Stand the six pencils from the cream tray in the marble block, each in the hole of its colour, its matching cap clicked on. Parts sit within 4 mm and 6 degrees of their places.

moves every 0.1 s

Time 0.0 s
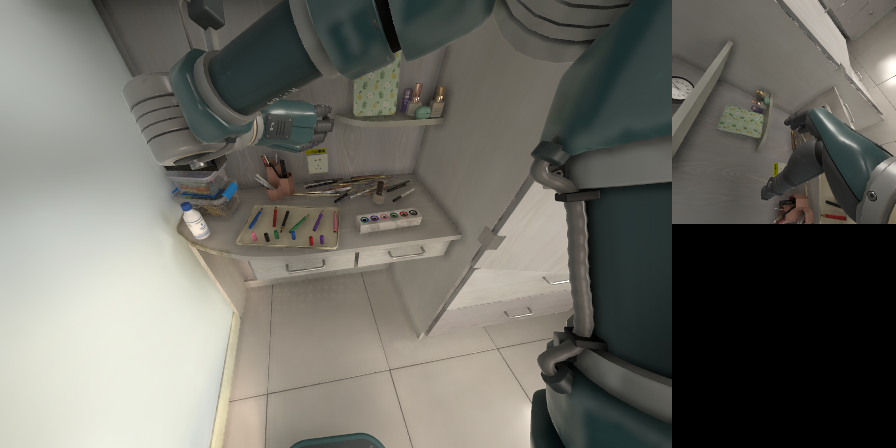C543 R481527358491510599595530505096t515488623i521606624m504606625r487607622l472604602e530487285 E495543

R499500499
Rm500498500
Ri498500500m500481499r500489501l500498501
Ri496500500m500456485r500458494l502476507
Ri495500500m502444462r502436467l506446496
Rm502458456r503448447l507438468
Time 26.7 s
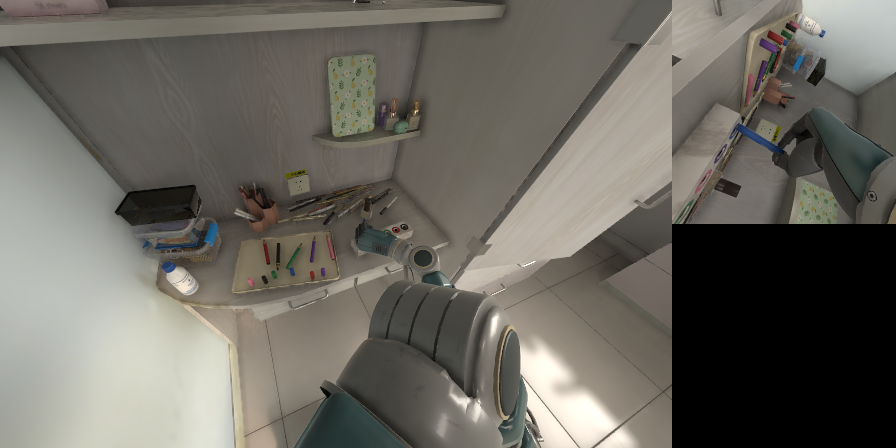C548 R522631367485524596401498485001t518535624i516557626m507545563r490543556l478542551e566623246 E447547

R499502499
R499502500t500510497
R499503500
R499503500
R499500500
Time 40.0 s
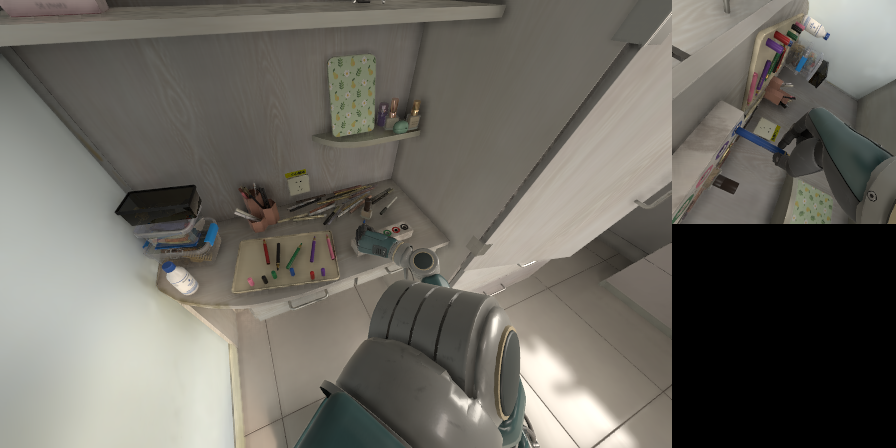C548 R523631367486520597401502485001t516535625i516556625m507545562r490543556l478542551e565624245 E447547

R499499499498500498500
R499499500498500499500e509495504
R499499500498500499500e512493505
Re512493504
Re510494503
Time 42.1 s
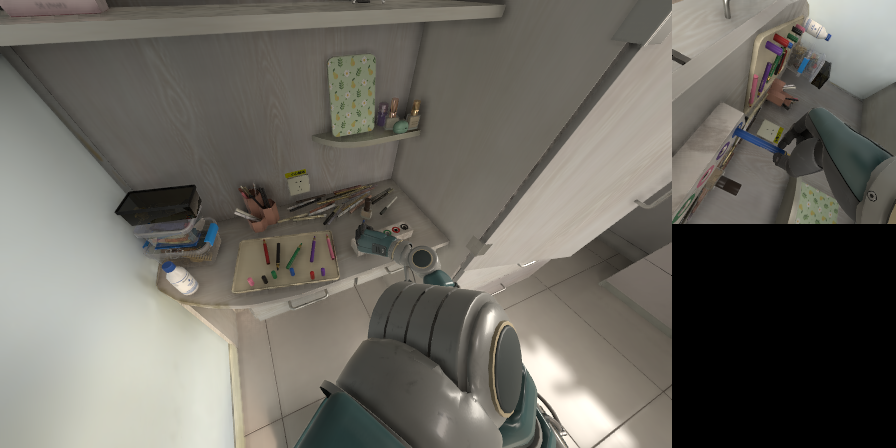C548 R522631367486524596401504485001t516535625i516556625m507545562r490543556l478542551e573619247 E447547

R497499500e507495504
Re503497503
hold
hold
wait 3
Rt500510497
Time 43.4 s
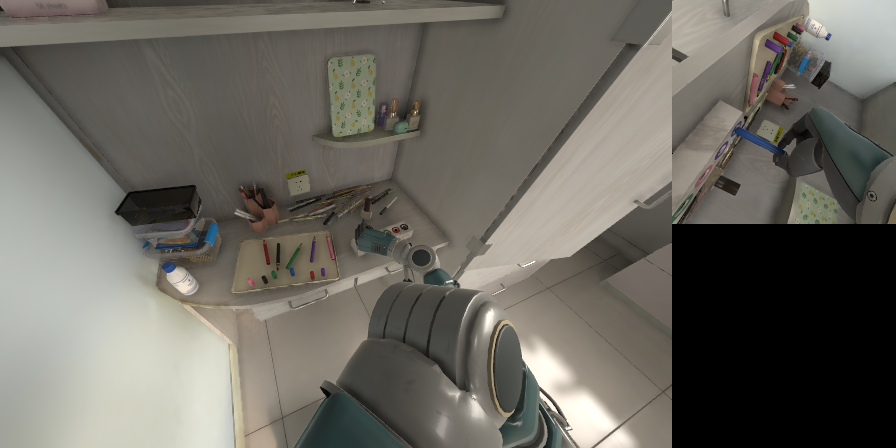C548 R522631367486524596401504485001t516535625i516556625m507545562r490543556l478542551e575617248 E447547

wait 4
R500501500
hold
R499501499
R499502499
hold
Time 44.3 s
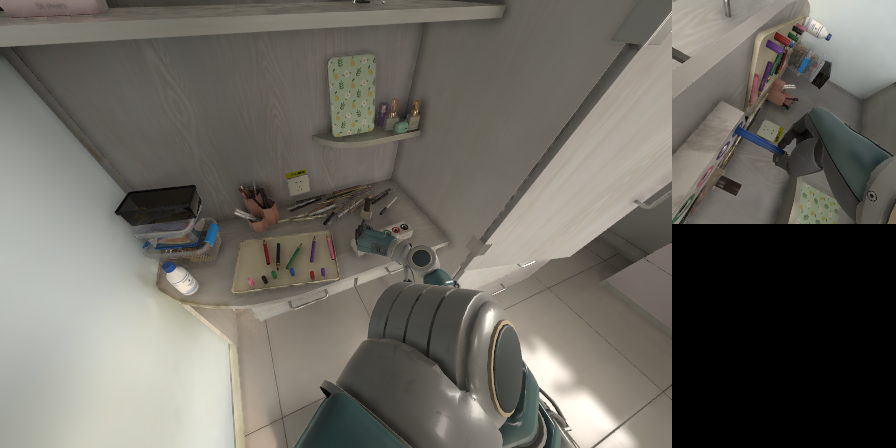C548 R522631367486524596401504485001t516535625i516556625m507545562r490543556l478542551e574618247 E447547

R499502500
R499503500
R499504499
R499504499
R499505499
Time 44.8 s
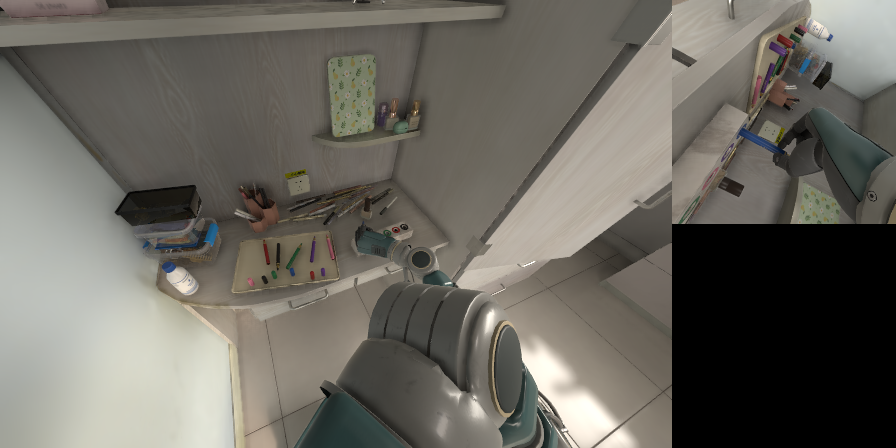C548 R522633367486524596401504485001t516535625i516556625m507545562r490543556l478542551e573618247 E447547

R499505500
R499505500
R499505500
R499506500
R499505500
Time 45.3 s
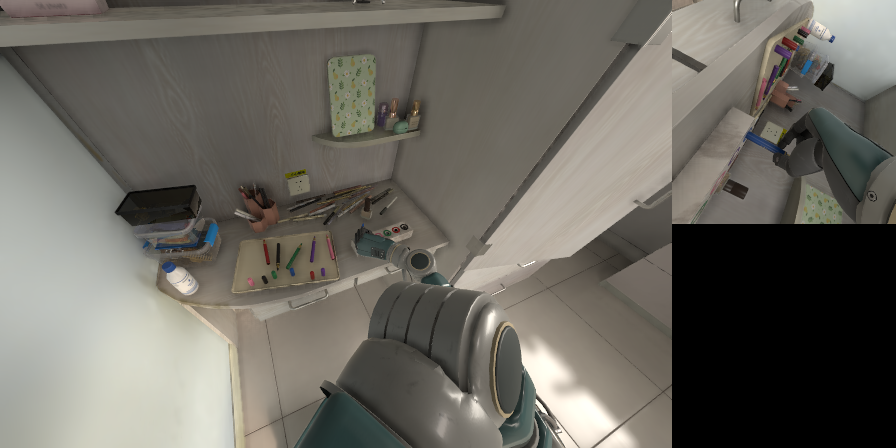C548 R522636367486524596401504485001t516535625i516556625m507545562r490543556l478542551e572620247 E447547

R499505499
R499505499
R499506500
R499506500
R499505499
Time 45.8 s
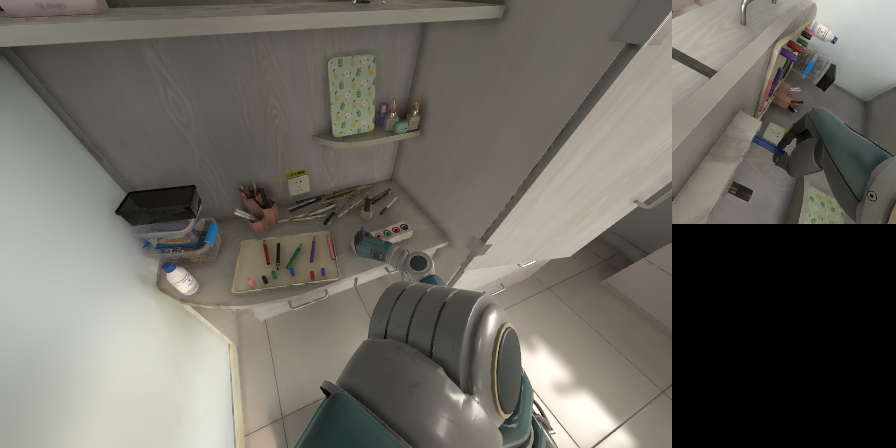C548 R522639367486524596401504485001t516535625i516556625m507545562r490543556l478542551e570621247 E447547

R499505499
R499499500
hold
hold
hold
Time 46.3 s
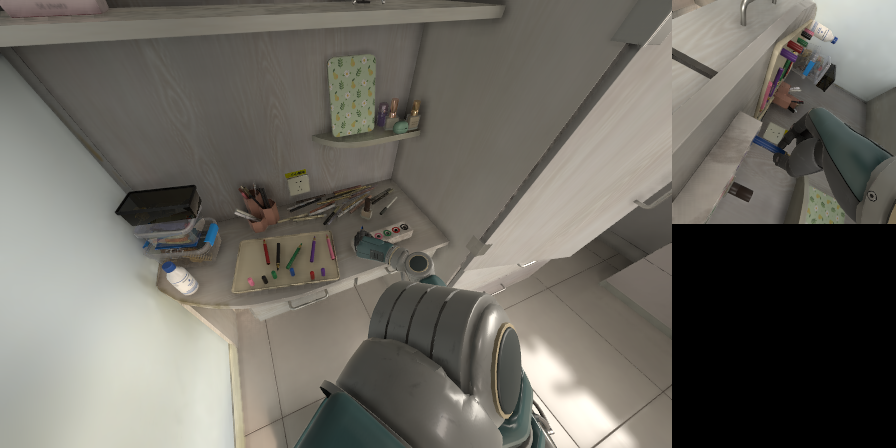C548 R522639367486524596401504485001t516535624i516557625m507545562r490543556l478542551e570621247 E447547

hold
hold
Rt501506499i501493498
R500500499500501500500t500501500i500499500
Rt500499500i500501500
R499500500t500499500i500501500
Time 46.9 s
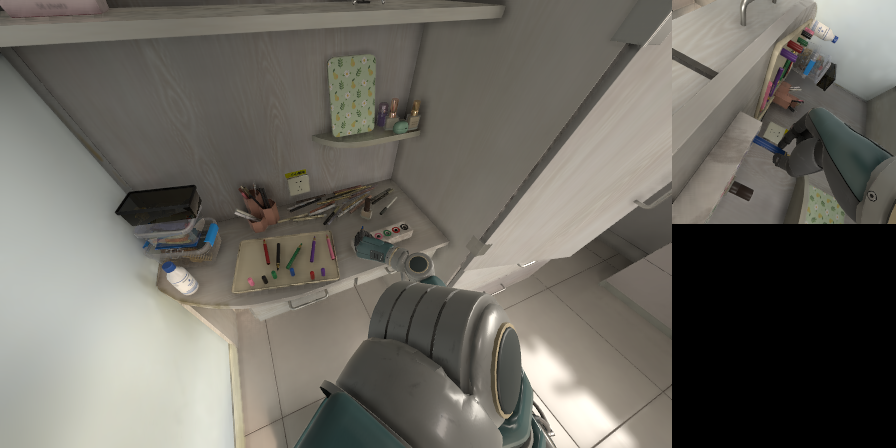C547 R522639367487524596401504486003t515534625i516558626m507545562r490543556l478542551e570621246 E447547

Rt500498499i500502499
Rt500497500i500502500
R499499498t500494500i499507500m500499503r500499502l500499502
R499498496t500495500m500499504r500499504l500499503
R500495488497500499500t500497500m500499508r500497505l501498505
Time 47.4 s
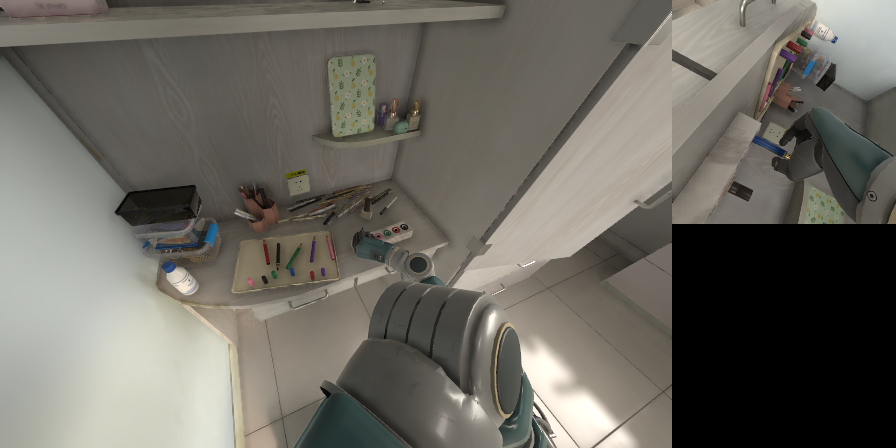C548 R522639366487524596401504486011t515529625i515564626m507544565r490542558l478541553e570621246 E447547

R500492482493501499500r500499506l500499503
R497491480488503499500m500500503r500500504l501498504
R493492483484505499500m500500502r500500504e519484501
R488494491480508499500m500500502r500500502l501499503e499503508
R486496499478513499500r500500502e485517517
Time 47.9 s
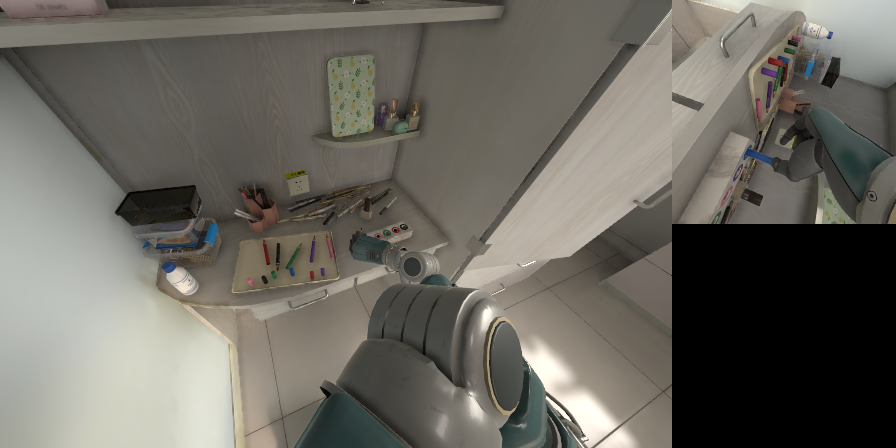C547 R519636359496549587400503494012t515528625i515566626m507543572r490540565l479539558e576615244 E447547

R485498505477518500500m499500502e483520526
R485499506477522502500m499500502r500500501l500500501e476524531
R485500507479525504500e472524532
R484499507482527505500e465524531
R484499506485528505500m500500501e468519531
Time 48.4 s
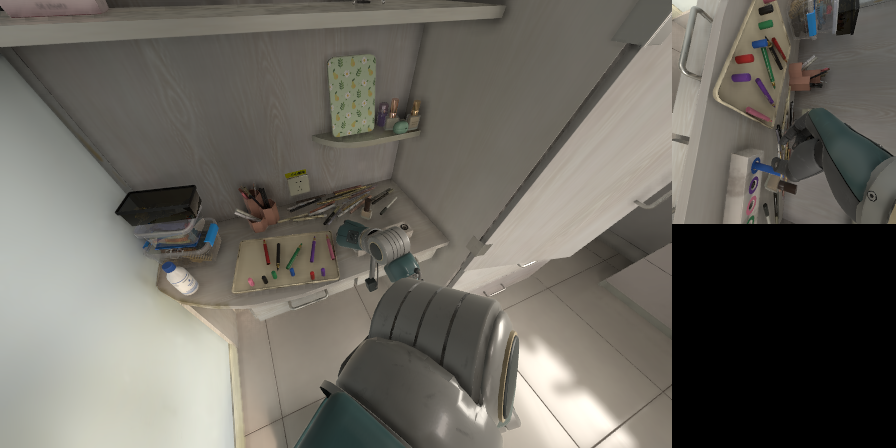C548 R513637361523577560406501535012t515528625i515566626m506543574r490540566l479539560e563627259 E447547

R484500506487529506500e463518528
R485501506489529507500e462515526
R485501506491530507500e464512524
R485501506492530507500e467509523
R486500506494530507500e469506523
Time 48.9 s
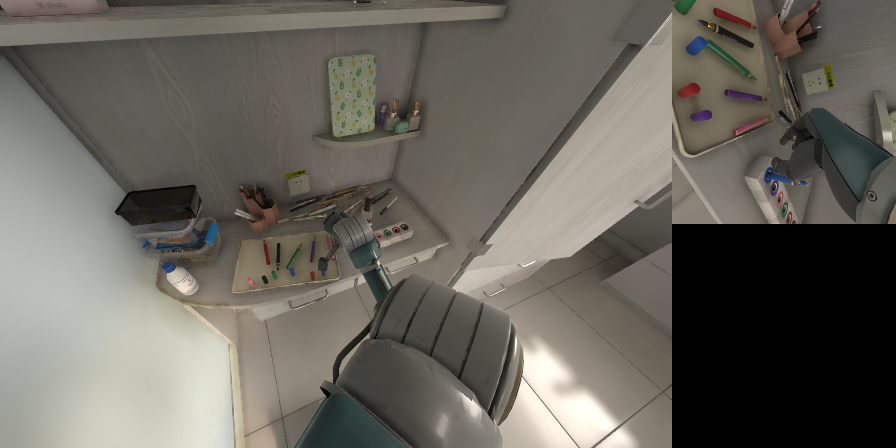C548 R506638363536589529436501577012t515528625i515566626m506543574r490540566l479539560e545634272 E447547

R486500506496531507500e470504521
R487501506497531506500e472502521
R487501505497531506500e472500521
R487501505498531506500e475498521
R487501505500531505500e470498517
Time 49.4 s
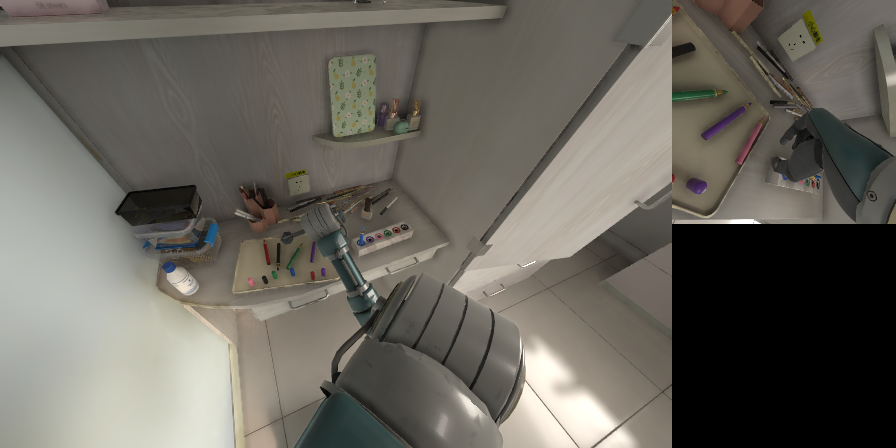C548 R499639365534594504487501599012t515528625i515566626m506543574r490540566l479539560e531635282 E447547

R488501505501531505500e463499513
R488501504501532505500e459498511
R488500505501532504500
R488501505501531503500
R488501504501531503500
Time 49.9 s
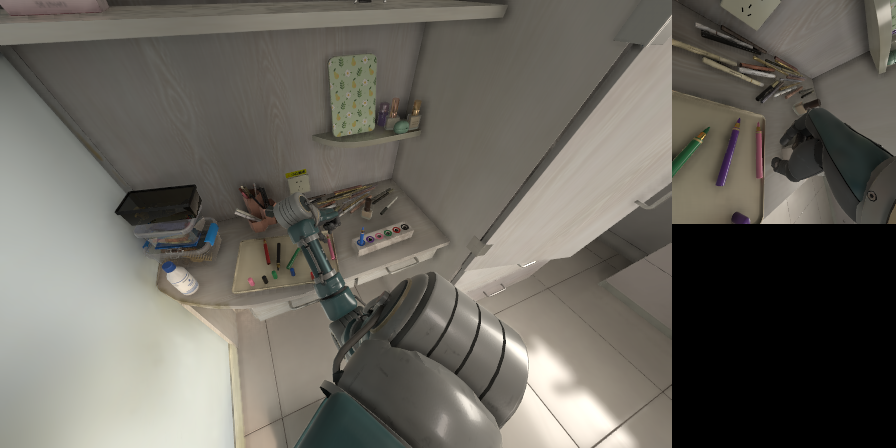C548 R493640368525596488543500590012t515528625i515566626m506543574r490540566l479539560e511633288 E447547

R488501504502531502500e459487509
R488501504502531502500
R488501504502531502500
R489501504502532501500
R489501504502532501500e461478512
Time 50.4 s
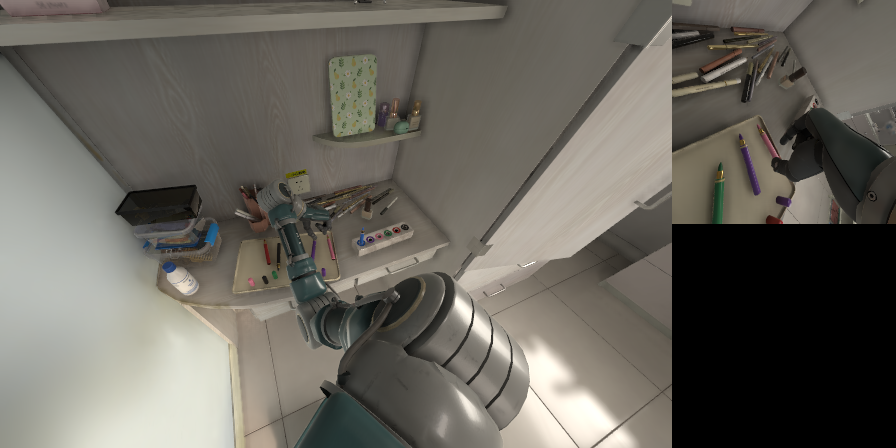C548 R487641370513597481582500558012t515528625i515566626m506543574r490540566l479539560e492625294 E447547

R490501503502532501500e456473509
R490506502501530501500e461473509
R492512502501527500500e473475511
R495515501501522500500e483481511
R497513500501518500500e489485510
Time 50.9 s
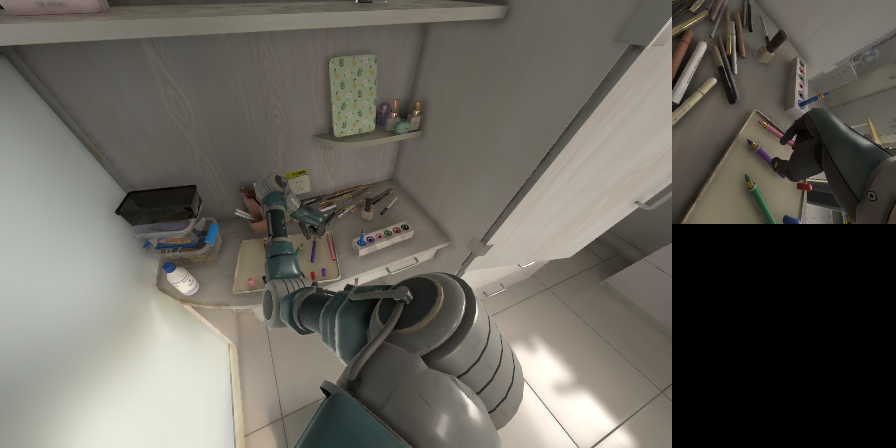C548 R482647371502598479600500508012t515528625i515566626m506543574r490540566l479539560e475613298 E447547

R499508499501513500500e493490508
R500503499500508500500e495492506
R500500499500504500500
R500499499
hold
hold
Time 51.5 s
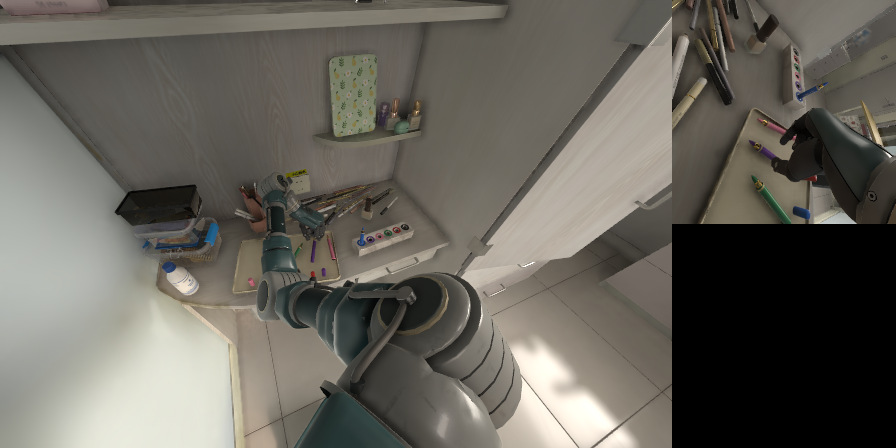C548 R481648371500598479600500497012t515528625i515566626m506543574r490540566l479539560e473610300 E447547

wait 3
R502499498
hold
hold
R500499499
hold
hold
R499501497
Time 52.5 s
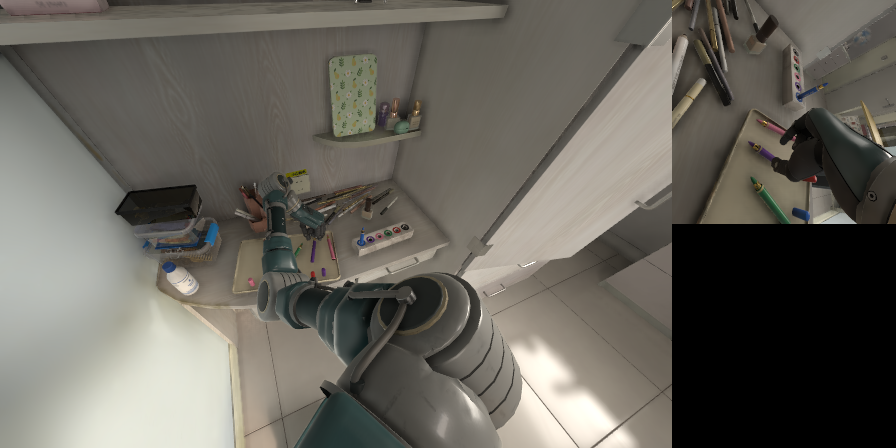C548 R482648371500598479600500497012t515528625i515566626m506543574r490540566l479539560e473610300 E447547

R497504495
R497510495501501500500
R499514497e508506502
R500516499e510506504
R501515499t500503500i500497500
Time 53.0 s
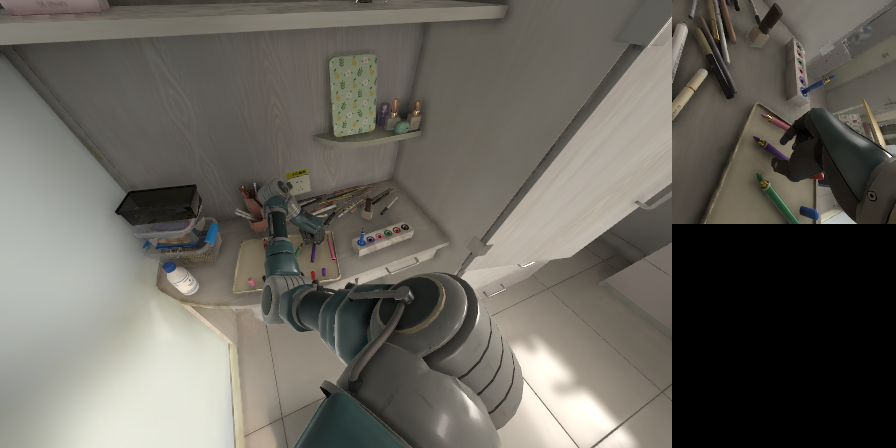C548 R481654370500598480600499496012t515528625i515566626m506543574r490540566l479539560e475612300 E447547

R500511498t500506500i501494500
R500506498500500500500
R500502499t500505500i501494500
Rt500505500i501493500
Rt500505500
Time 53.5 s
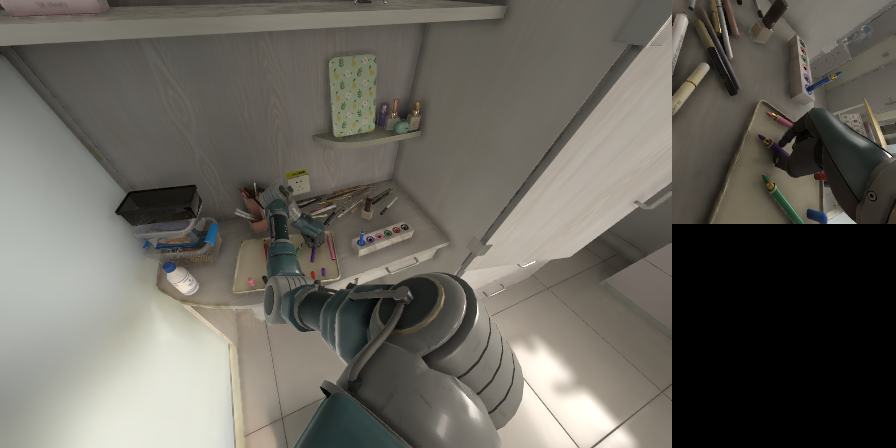C548 R481657370500598480600499496003t515534625i516561626m506543574r490540566l479539560e476612300 E447547

Rt500505500i501491499
R499502499t500504498i501492497
Rt501508497i502488496m500500498r500500498l500501498
Rt501511495i502485494m500500497r500500497l501500497
Rt501511496l501501497
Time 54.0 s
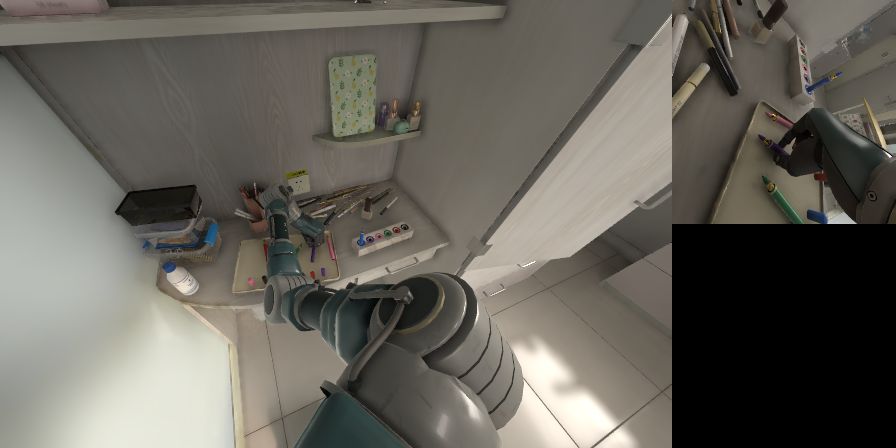C548 R481657370500598480600499496000t515536624i516559626m506543573r490540565l478539559e475612300 E447547

Rm500500497r500500497l501501497
R499496498t501511497m500500497r500500497
R499488498m500500497l500500498
R500475499i502487496m500500497r500500497l500500498e491492501
R501464499t501510497i501492498m500500497l500500498e483485500
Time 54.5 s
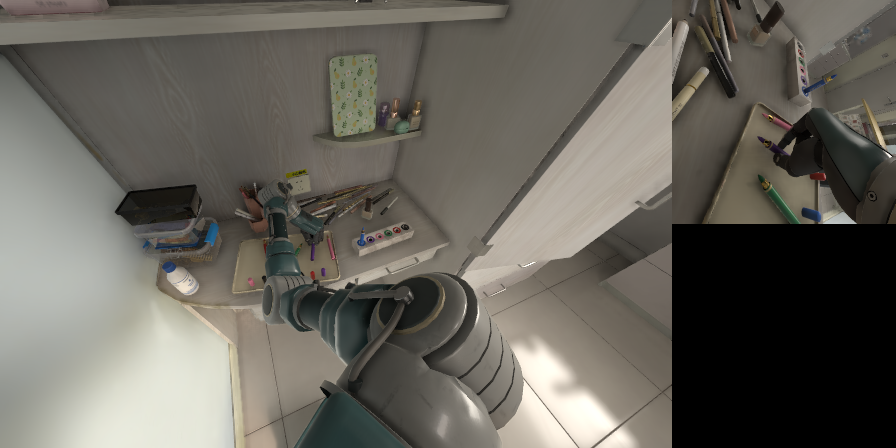C548 R481652370500598480600500496000t515535625i516556626m506544569r490540560l479540554e474611299 E447547

R500456498t501507498i501495499m500500497r500501497l500501498e477479500
R500453499m500501498r500501499e476475501
R500452499t501508498i501493498e477473503
R501453499t501509497i501491497r500501500e480473504
R502458498500498500500t501508498i501493498e485478503
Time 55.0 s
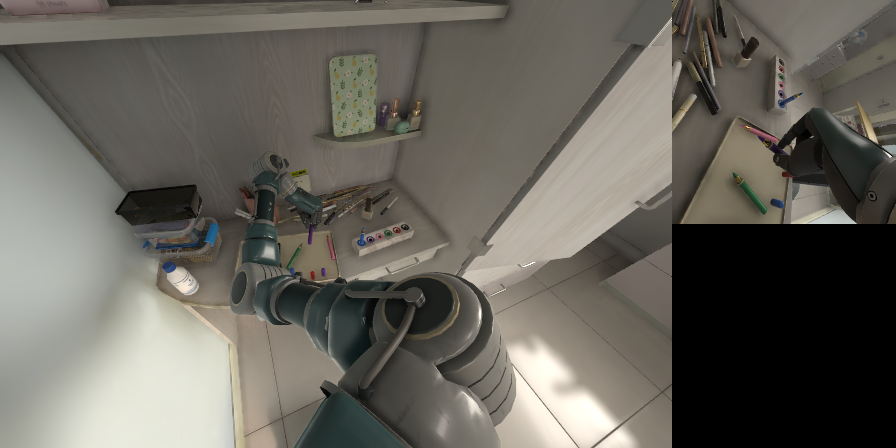C548 R481631370499598480600500496001t515535625i516557626m506545566r490541558l479541552e462599299 E447547

R504464498500496500500t501507498i501494498e490485502
R509474498501492499500l500500501e498498499
R514482499503487499500m500499501r499500501e507513496
R520489498506481500500e516528491
R525492497509476502500e525538488
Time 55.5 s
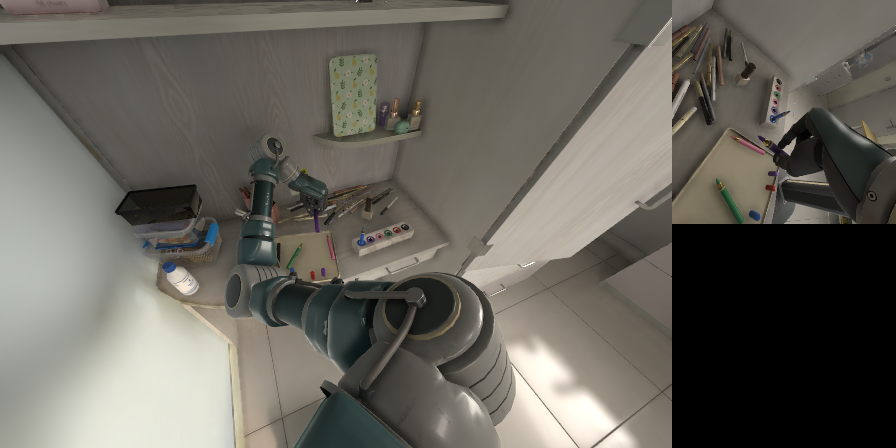C548 R485617370502598482599500511001t515535625i516557626m506544566r490542559l478541553e463601297 E447547

R529493496513474504500t501508498l501499501e536544487
R531494496516474506500t501509498i501492498e547546488
R532494495519477508500t501510497m500500499r500500499l501500500e555545490
R532493495521479511500t501511497i502490497m500501498r500501498l500501498e554539488
R532493495522482514500t501512496i502488496e543529482
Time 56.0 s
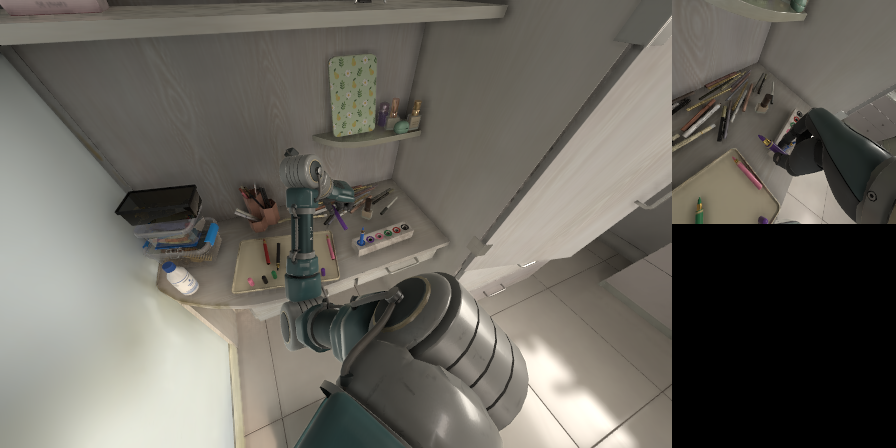C548 R502613370492599513584500555000t515536625i516558626m506544566r490542559l479541553e486624291 E447547

R533494496522485517500t501512496i502487495m500501498r500501498e542524479
R533495496522487519500t501509497i501491497m500500498r500501498l500501499e540521476
R534495496522489520500t501506498i501494498m500500499r500500499e544520473
R533495496522491522500t501507498i501495498m500499501r500499501l501499501e545517468
R533496497522493523500t501509498i501494498m500499502r500499502e546514463
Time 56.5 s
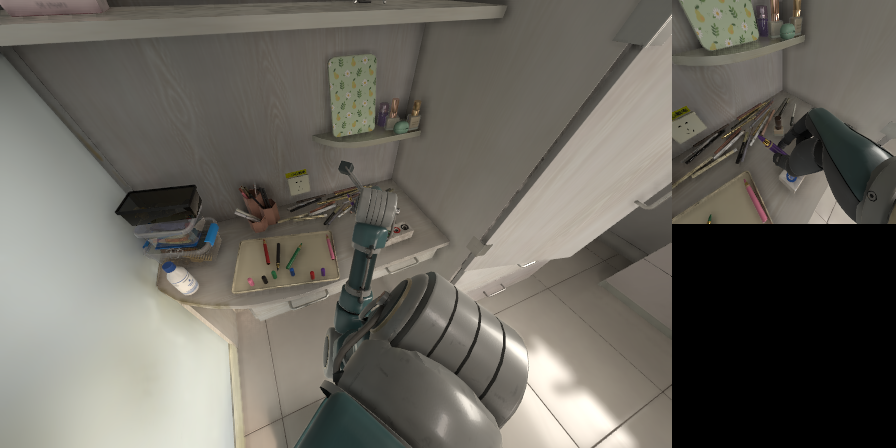C548 R518610370456579544569499572001t515535625i516557626m506545564r490542557l478542552e508635278 E447547

R531497497522494524500t500510497i501492497e546510457
R528498497521495524500t501510497i502490497e550505452
R523500497519496522500t501511496m500501499r500501499l500501499e547499451
R518504497517498520500t501512496i502488496m500501498r500501498e540495455
R512514498513499517500e530493460
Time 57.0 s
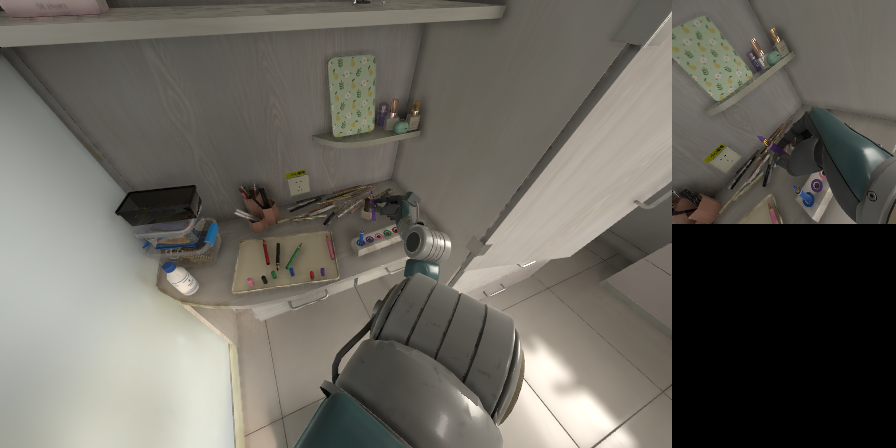C548 R530608370429537560564498577000t515536624i516558626m506545565r490543558l478541552e531637254 E447547

R507524499510499513500m500500498l500500499e525491466
R503533499507500508500t501510497i501489497e526489471
R501539499504500505500t501509497i501490497e533487476
R500539499t501510497i502489497e537485483
R500535499t501509497i502490497e539484491
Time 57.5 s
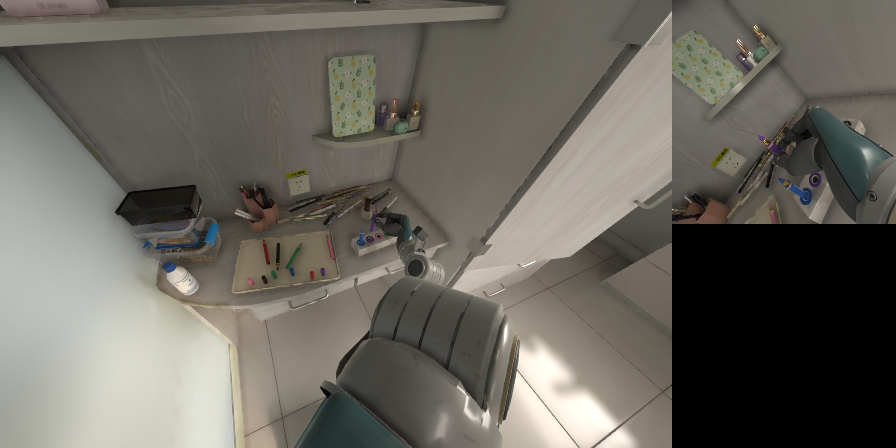C547 R533624370424520562563498578000t515536624i516557626m506545563r490543557l478541551e547631240 E447547

R499526499500501500500t501508497i501491497e531487496
R499516499t501506498i501494498m500500501l501500501e521491500
R498507500m500499503r500499501l501500502e511496501
Rt501507498r500499502e505499502
R499500500m500500503r500499502l500499502
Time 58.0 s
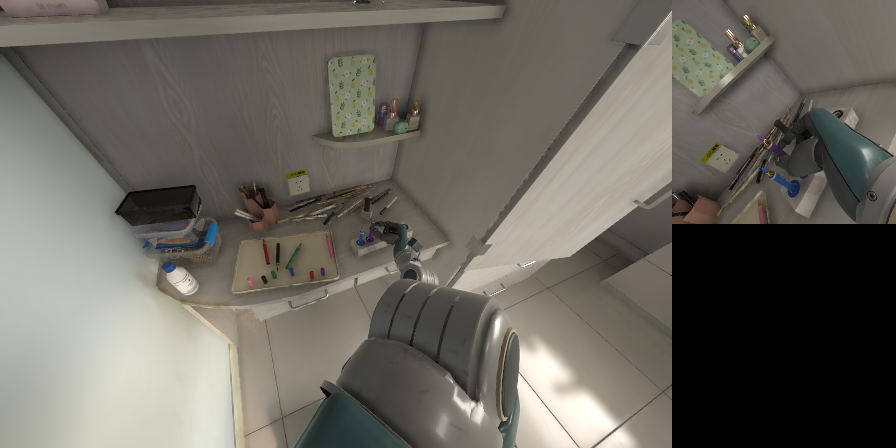C548 R532632370425520563564498577000t515535624i516558626m506544565r490542558l479541553e557626239 E447547

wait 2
R499500499
hold
R499501501499500500500
R499502502497500500500
R499503503497500500500e499502505
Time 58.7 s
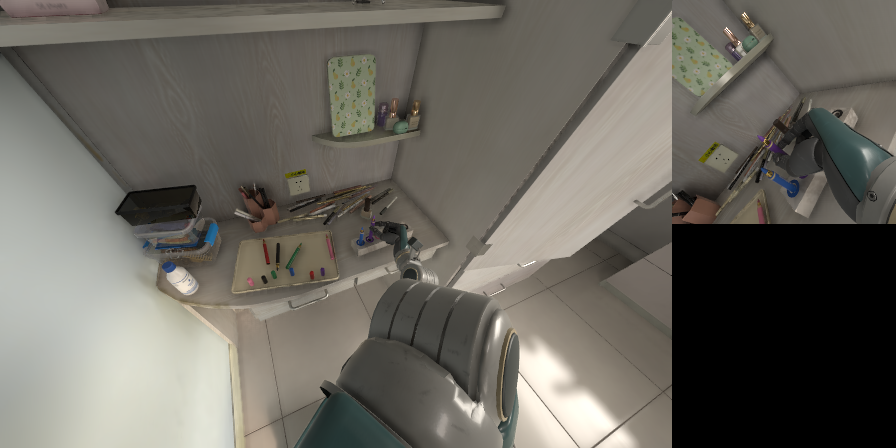C548 R532633370425521562564500577001t515535624i516558626m506545567r490541559l478540554e555627239 E447547

R499503501e506498504
R499504500
R499503500
R498502500
R499502500
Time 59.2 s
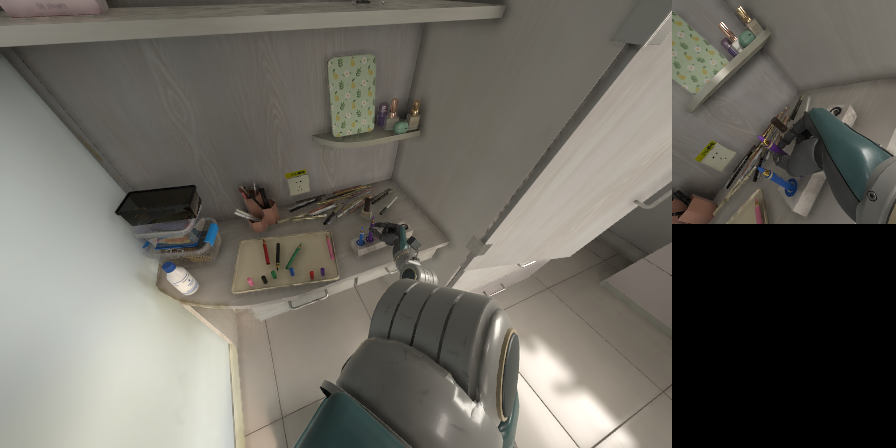C548 R532634371425522562564501577001t515535624i516558626m506545567r490541559l478540554e557627240 E447547

R499503499
R499503499
R499503499
R500504500
R500505500
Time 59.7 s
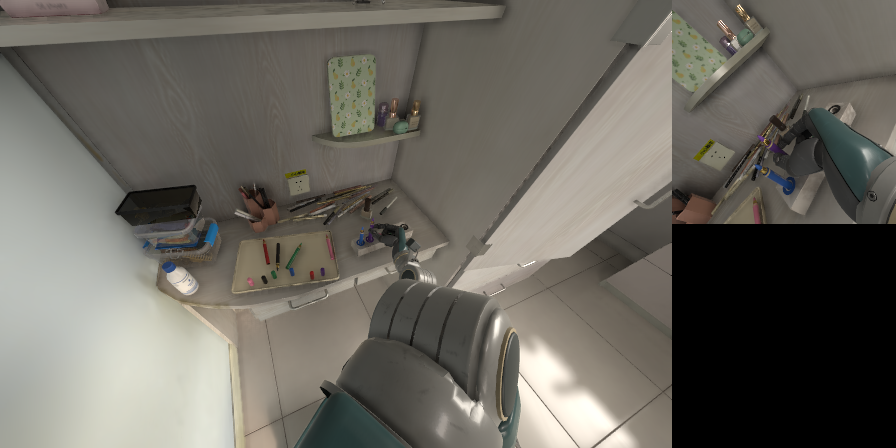C548 R532636371425522562564501577001t515535624i516558626m506545567r490541559l478540554e558626240 E447547

R499506499
R499506499
R499506499
R499505500
R499505500
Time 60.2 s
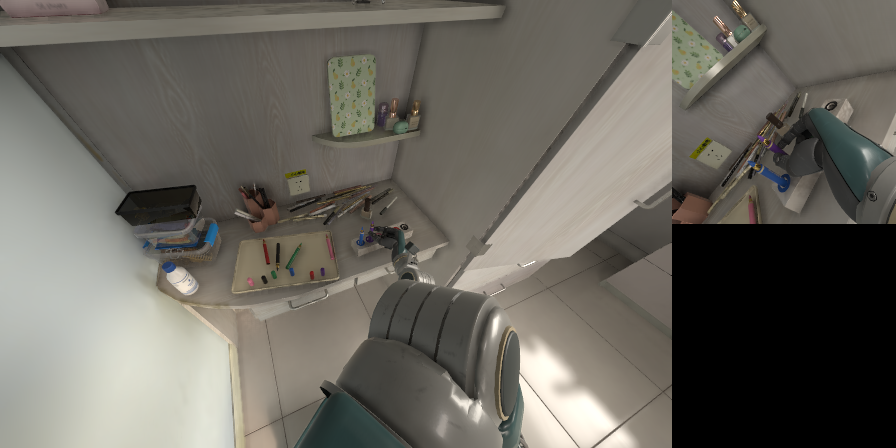C548 R532639371425522562564501577001t515535624i516558626m506545567r490541559l478540554e560625241 E447547

R499505500
R499506499
R499506499
R499506499499500500500
R499505500
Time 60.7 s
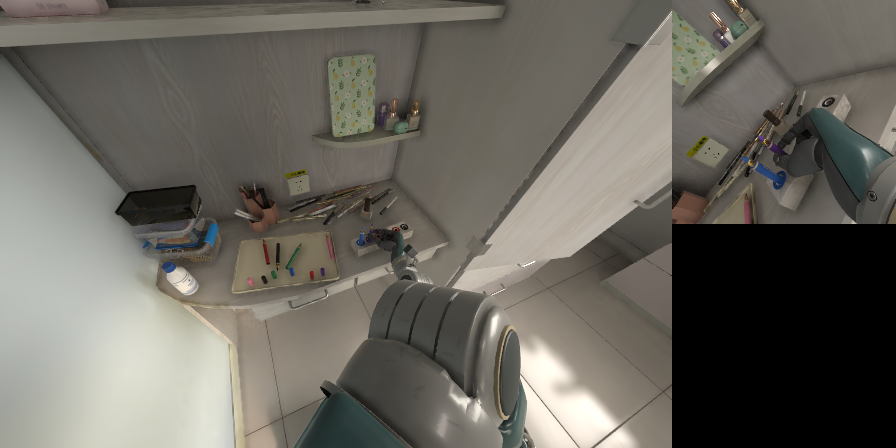C548 R532642371425522562564501577001t515535624i516558626m506545567r490541559l478540554e562624241 E447547

R499505500
R499499500t501508498i501493498
Rt500509498
Rm500500499l501501499
R499500499i500492498r500501499
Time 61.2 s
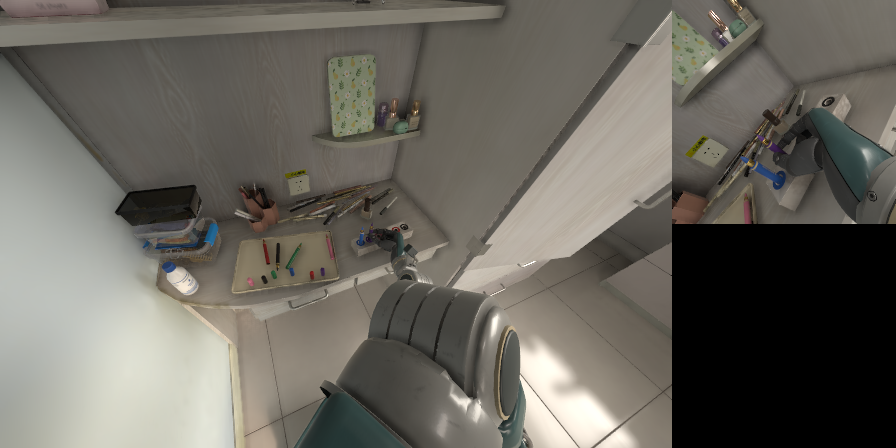C547 R532642371425522562564502577000t516536625i516558626m506545567r490541559l478540554e562624241 E447547

hold
hold
Rt501509497i502491497m500500499
Rt501510496i502490496m500500498r500500499l500500499e509495503
Rt501511496i502489496r500501498
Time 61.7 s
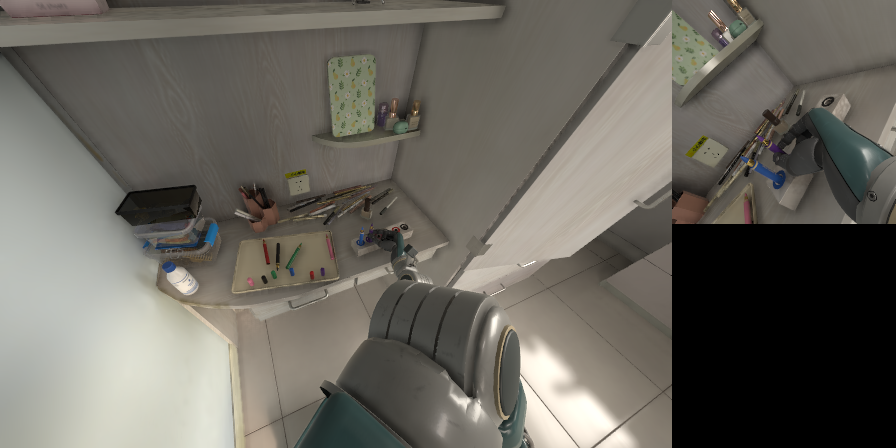C547 R532642371425522562564502577000t516536625i516557626m506545565r490542558l479541553e563624241 E447547

Rt501512496m500500498e513494504
Rl500501499
Re509495503
Ri502488496
hold
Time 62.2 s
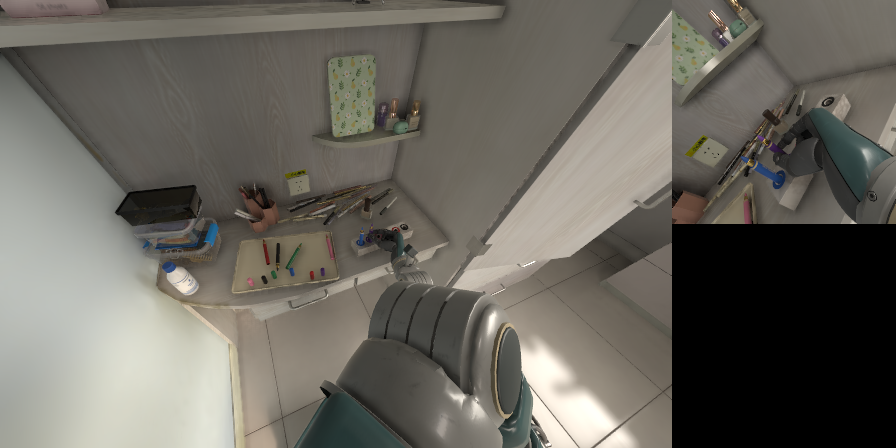C547 R532642371425522562564501577000t516536624i516557626m506545563r490543556l478542551e567621243 E447547

Re506497503
hold
hold
Re505498503
hold
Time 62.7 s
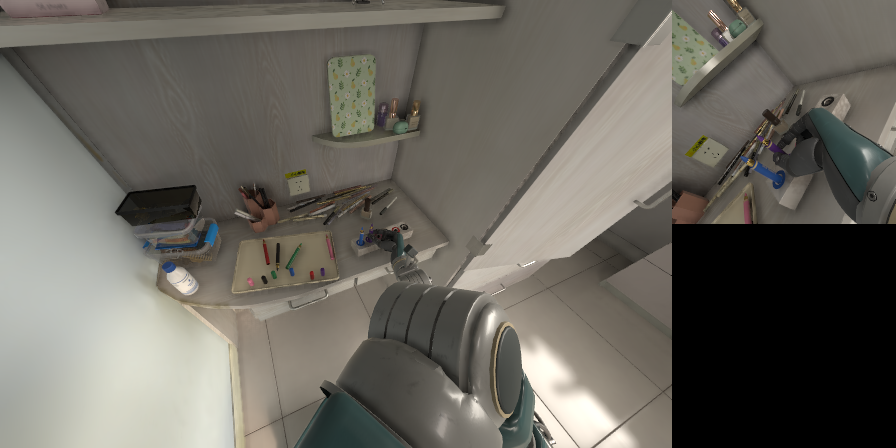C547 R532642371425522562564502577000t516536624i517557626m506545563r490543556l478542551e569620243 E447547

Rt501509497i501491497
Rt500503499i500497499
R499500499500501500500t500499500i500501500
Rt500499500i500501500
Rt500498500i500502500
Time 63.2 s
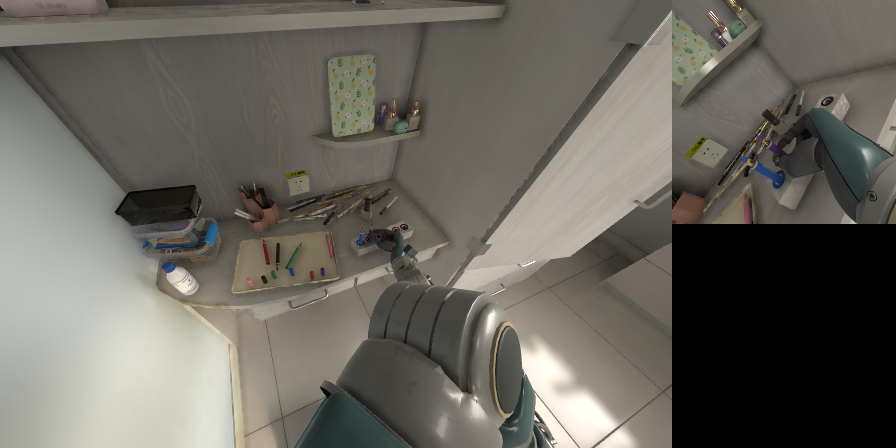C547 R532642371425522562564502577002t516534625i517559626m506545563r490543556l478542551e569620243 E447547

Rt500498500i500502500
Rt500494500i499507500m500500502r500499501l500499501
R500499499i499507499m500499505r500500503l500500503
R502498497500500499500t499496500i499505499m500499504r500498506l500499504
R506494489498500497500m500499507r500499503l501498506e515486494
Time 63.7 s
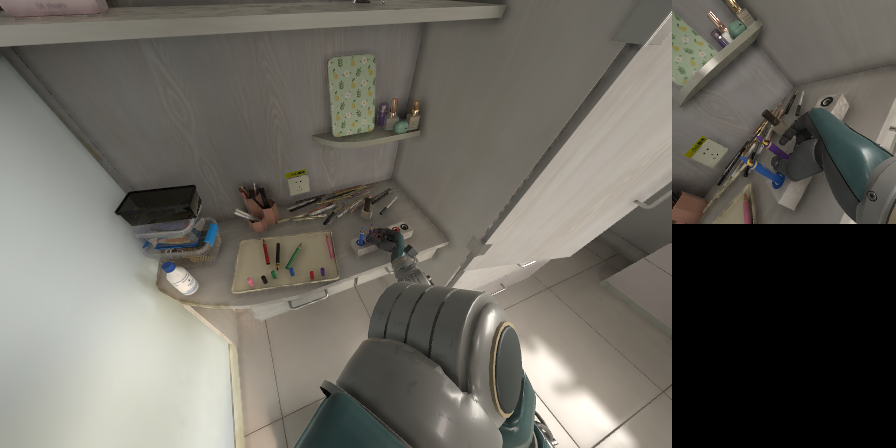C548 R533642371425522562564502577011t516529625i516565626m506544566r490543558l478542553e569620242 E447547

R509492480496499494500i499500500r500497504e525476488
R506491474492499490500m500500505r500498504l500499502e529470486
R497492472488500486500l500500502e529469490
R485494472484501481500m500500502
R476497474481501477500t500502500i500498500r500501502l501499502
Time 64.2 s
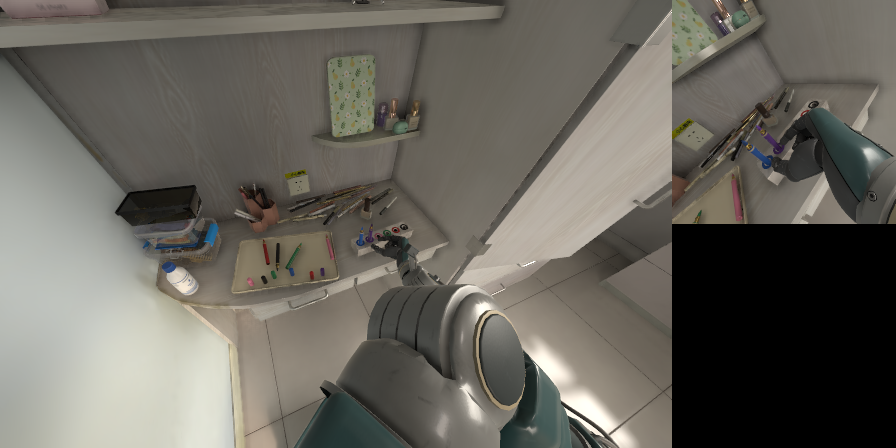C547 R533639358432547557565501576012t515528625i515566625m507543573r490539565l478540559e582606237 E447547

R470498479479502475500t500505499i501495499r500501501l501499500
R468499485479503475500t500502500i500498500l500499500
R467500492479503475500e487529563
R465501499478504476500e470538577
R464500507477505477500e457535592
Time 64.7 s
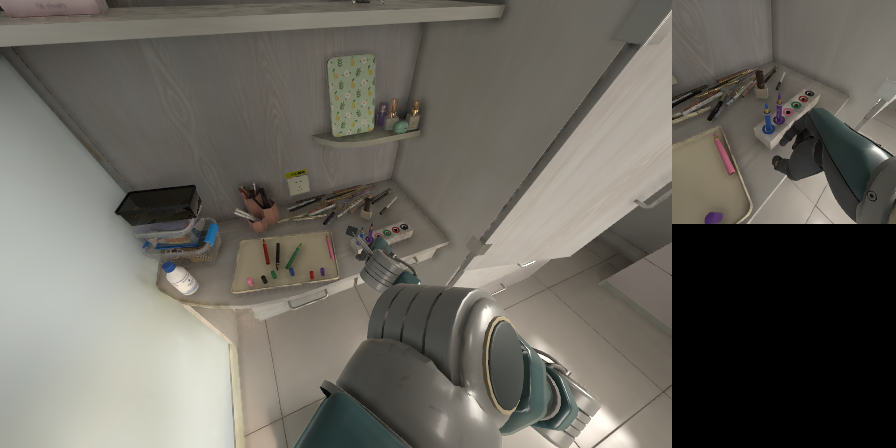C547 R519641350465587534570500571008t515530624i515564626m507543574r490540566l478538559e581613263 E447547

R466499513478506478500
R476499513484505484500
R486498509491503491500
R492497508496502496500e473512510
R492494512499502498500e444535481
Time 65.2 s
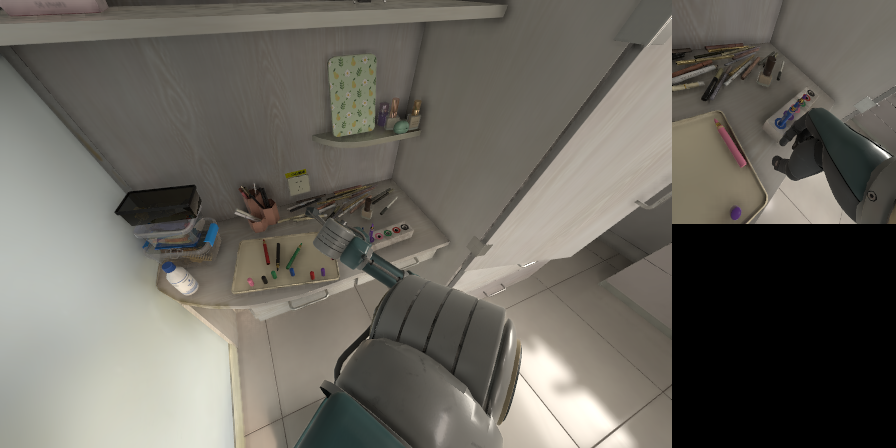C548 R510641354488598514575500566008t515530624i515564626m507543574r490540566l478538559e563622291 E447547

R492498509497502497500e409548457
R492503500494502496500e415535464
R492504499494502495500e450513488
R495502504496502495500e478502507
R496500506497502496500e480500509
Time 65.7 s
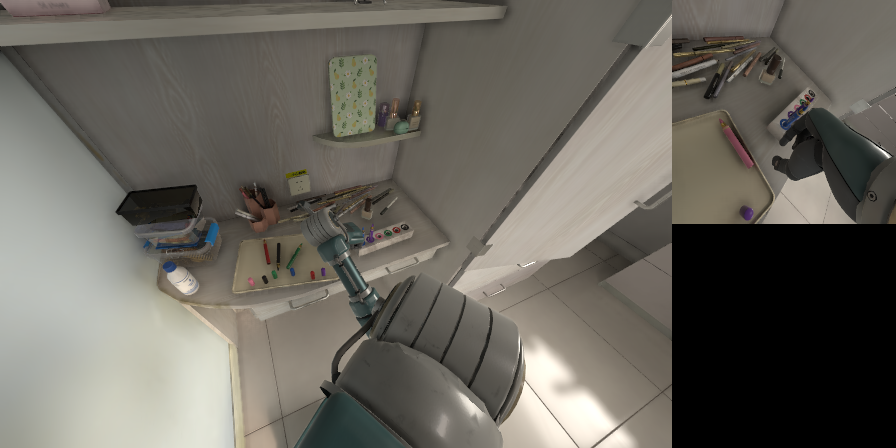C548 R507641357495600505578500563008t515530624i515564626m507543574r490540566l478538559e532635281 E447547

R495499505497503496500e473501505
R490499508494504495500e456499506
R482501520489509492500e428491518
R475503531484514489500e413478532
R474507535483517489500e421466540
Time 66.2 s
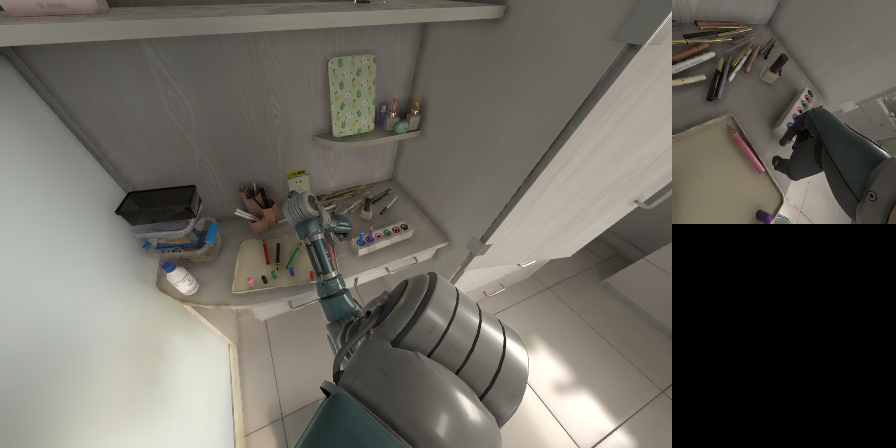C548 R500642365507599489586500552008t515530624i515564626m507543574r490540566l478538559e503631289 E447547

R478512532485519491500e441461542
R485514524489519494500e461464537
R490513516493516497500e476471529
R495508508497512499500e486481518
R498503502499508500500e492489510
